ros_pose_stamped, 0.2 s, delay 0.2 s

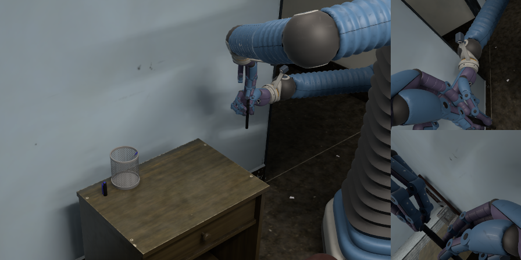R 589 -9 583, 9 100 1, 100 -9 0, 6, tips 15 31 144, 24 52 142, 6 52 142, -10 36 58. L 593 0 650, -2 3 -100, 12 99 3, 4, tips 15 -34 144, 23 -53 142, 6 -52 142, -8 -32 71. Camera 628 1658 1560, 6 -84 -54, -100 -9 2
right_pose: {position: {x: 0.5888, y: -0.0093, z: 0.5833}, orientation: {x: -0.519, y: -0.477, z: -0.523, w: 0.480}}
right_gripper: {position: 0.0060}
right_thumb: {thumb_x: 0.0149, thumb_y: 0.0311, thumb_z: 0.1441}
right_index: {index_x: 0.0237, index_y: 0.0521, index_z: 0.1423}
right_middle: {middle_x: 0.0062, middle_y: 0.0520, middle_z: 0.1419}
right_ring: {ring_x: -0.0096, ring_y: 0.0358, ring_z: 0.0579}
left_pose: {position: {x: 0.5932, y: -0.0002, z: 0.6502}, orientation: {x: -0.061, y: -0.998, z: -0.015, w: 0.011}}
left_gripper: {position: 0.0036}
left_thumb: {thumb_x: 0.0152, thumb_y: -0.0344, thumb_z: 0.1436}
left_index: {index_x: 0.0230, index_y: -0.0534, index_z: 0.1423}
left_middle: {middle_x: 0.0060, middle_y: -0.0525, middle_z: 0.1422}
left_ring: {ring_x: -0.0083, ring_y: -0.0318, ring_z: 0.0708}

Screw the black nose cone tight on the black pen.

right_pose: {position: {x: 0.5887, y: -0.0094, z: 0.5835}, orientation: {x: -0.519, y: -0.477, z: -0.523, w: 0.479}}
right_gripper: {position: 0.0000}
right_thumb: {thumb_x: 0.0166, thumb_y: 0.0469, thumb_z: 0.1430}
right_index: {index_x: 0.0214, index_y: 0.0423, index_z: 0.1388}
right_middle: {middle_x: 0.0057, middle_y: 0.0448, middle_z: 0.1381}
right_ring: {ring_x: -0.0096, ring_y: 0.0359, ring_z: 0.0579}
left_pose: {position: {x: 0.5959, y: -0.0018, z: 0.6501}, orientation: {x: -0.339, y: -0.941, z: -0.008, w: 0.016}}
left_gripper: {position: 0.0008}
left_thumb: {thumb_x: 0.0154, thumb_y: -0.0346, thumb_z: 0.1432}
left_index: {index_x: 0.0233, index_y: -0.0511, index_z: 0.1417}
left_middle: {middle_x: 0.0060, middle_y: -0.0530, middle_z: 0.1422}
left_ring: {ring_x: -0.0083, ring_y: -0.0318, ring_z: 0.0712}
